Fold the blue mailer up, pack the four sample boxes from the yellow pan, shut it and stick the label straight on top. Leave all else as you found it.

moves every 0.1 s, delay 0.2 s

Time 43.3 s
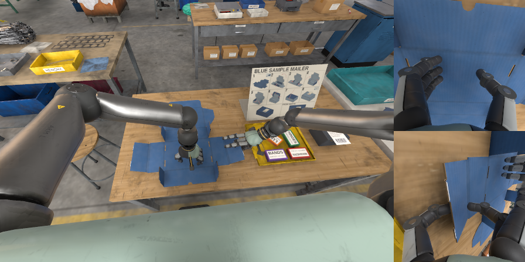C556 R550669339436577493424436492027t500478629i523603629m500522631r477603629e627564294 L493670321499600500401499490066t500543645i523459647m500459646r477459647e429568315 E494556

R476493509501500496500e487497517 L498508499i500498501m500497501r500498501
R476484507501500492500 Li500497502m500496502r500497502
R475477504501500486500 Lt500499501i500496502m500495502r500495502
R474473500502500480500 Lt500498501
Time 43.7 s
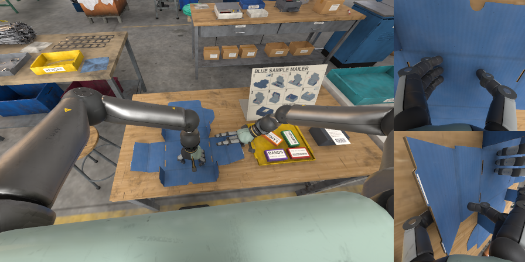C556 R541667343440580494421440492027t500477629i523603629m500522631r477603629e622562300 L494671321501600501401501490065t500543645i523461646m500461646r477461646e428568315 E494556

R471473498503499475500 Li500494502m500493502r500493502
R469477498503499474500 Lt500498501i500493502m500491501r500492501
R469483498503500476500t500502499e439478542
R470488498503500478500 Lt500501499i500498499m500498499r500498499
